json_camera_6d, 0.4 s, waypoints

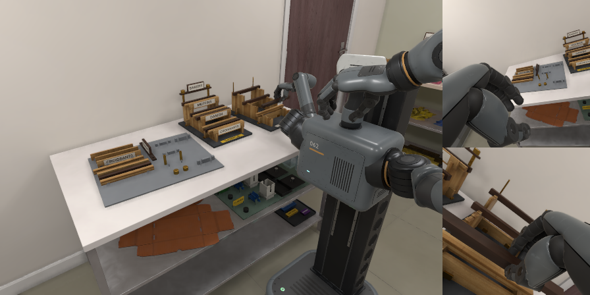R 343 -290 1728, -25 68 69, -60 -67 44, 12, tips 17 33 123, 25 61 125, 6 61 124, -14 61 121. L 256 -77 606, -1 62 79, 84 44 -33, 29, tips 17 -24 123, 26 -70 125, 6 -70 124, -15 -70 121. Base. Camera 728, -3 -88 -48
{"right": {"position": [0.343, -0.290, 1.728], "rotation": [-0.758, 0.307, -0.576, -0.604, -0.665, 0.440], "gripper": 0.012, "thumb": [0.017, 0.033, 0.123], "index": [0.025, 0.061, 0.125], "middle": [0.006, 0.061, 0.124], "ring": [-0.014, 0.061, 0.121]}, "left": {"position": [0.256, -0.077, 0.606], "rotation": [0.548, -0.654, 0.522, 0.836, 0.439, -0.328], "gripper": 0.029, "thumb": [0.017, -0.024, 0.123], "index": [0.026, -0.070, 0.125], "middle": [0.006, -0.070, 0.124], "ring": [-0.015, -0.070, 0.121]}, "base": [0.000, 0.000, 0.000]}

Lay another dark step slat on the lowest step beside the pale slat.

{"right": {"position": [0.347, -0.255, 1.750], "rotation": [-0.759, 0.307, -0.575, -0.603, -0.664, 0.441], "gripper": 0.000, "thumb": [0.019, 0.053, 0.116], "index": [0.024, 0.049, 0.121], "middle": [0.006, 0.056, 0.122], "ring": [-0.014, 0.059, 0.120]}, "left": {"position": [0.255, -0.077, 0.606], "rotation": [0.551, -0.649, 0.526, 0.835, 0.443, -0.327], "gripper": 0.029, "thumb": [0.017, -0.024, 0.123], "index": [0.025, -0.069, 0.125], "middle": [0.006, -0.070, 0.124], "ring": [-0.014, -0.071, 0.121]}, "base": [0.000, 0.000, 0.001]}
